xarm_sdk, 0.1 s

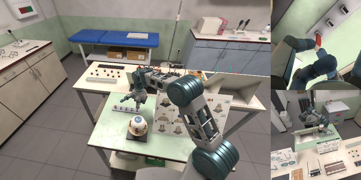R 539 241 82, 0 0 -100, 100 -1 0, 10, tips 0 -14 158, 126 0 136, 0 15 159, 24 0 98. Base. Camera 21 177 733, 71 12 -69, 17 -99 0
arm.set_servo_cartesian([538.6, 241.4, 81.6, -179.9, -0.1, 89.6])
arm.set_gripper_position(52)
arm.move_thumb(0.0, -13.8, 157.7)
arm.move_index(126.2, 0.0, 135.6)
arm.move_middle(0.0, 15.0, 158.7)
arm.move_ring(23.8, 0.0, 97.9)
base.move(0.0, 0.0, 0.0)

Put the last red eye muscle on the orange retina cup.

arm.set_servo_cartesian([538.6, 241.4, 84.4, -179.9, -0.1, 89.6])
arm.set_gripper_position(0)
arm.move_thumb(0.0, -8.0, 155.1)
arm.move_index(125.9, 0.0, 136.1)
arm.move_middle(0.0, 9.2, 156.0)
arm.move_ring(23.6, 0.0, 98.7)
